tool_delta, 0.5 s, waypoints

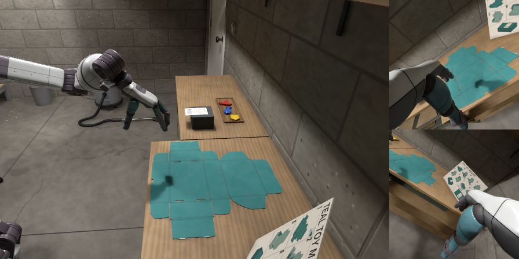R -392 443 269, 0 100 0, 100 0 9, 119, tips 21 -14 152, 30 130 154, 6 130 155. L -178 510 875, -5 100 1, -100 -5 -6, 119, tips 22 14 152, 30 -130 154, 6 -130 154. Base. Camera 1568, 1 51 86, 100 -1 0

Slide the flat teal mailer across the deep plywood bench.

R500500501500500500500i500500500m500500500 L374342535504501497500 B500500500
